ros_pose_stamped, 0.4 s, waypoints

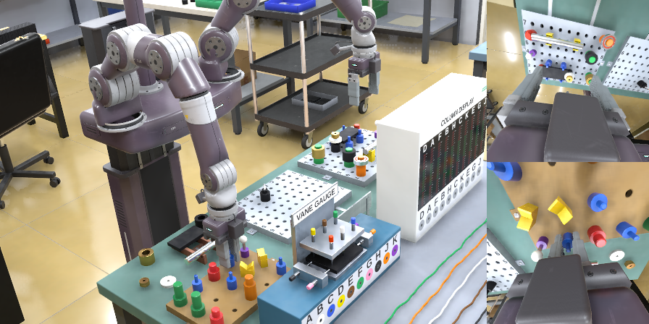R 446 -226 41, 0 0 -100, 0 -100 0, 21. L 404 423 215, 0 0 -100, 0 -100 0, 94. Base. Camera 1320 -1019 892, -63 63 -46, 74 67 -10
right_pose: {position: {x: 0.4464, y: -0.2264, z: 0.0406}, orientation: {x: 1.000, y: -0.001, z: 0.001, w: 0.001}}
right_gripper: {position: 0.0209}
left_pose: {position: {x: 0.4037, y: 0.4231, z: 0.2154}, orientation: {x: 1.000, y: 0.000, z: -0.001, w: 0.001}}
left_gripper: {position: 0.0940}
base: {forward: 0.0000, left: 0.0000, turn_left: 0.000}

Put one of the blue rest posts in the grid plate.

right_pose: {position: {x: 0.4388, y: -0.2087, z: 0.0983}, orientation: {x: 1.000, y: -0.001, z: 0.001, w: 0.001}}
right_gripper: {position: 0.0000}
left_pose: {position: {x: 0.4034, y: 0.4231, z: 0.2156}, orientation: {x: 1.000, y: 0.000, z: 0.000, w: 0.000}}
base: {forward: 0.0000, left: 0.0001, turn_left: 0.000}
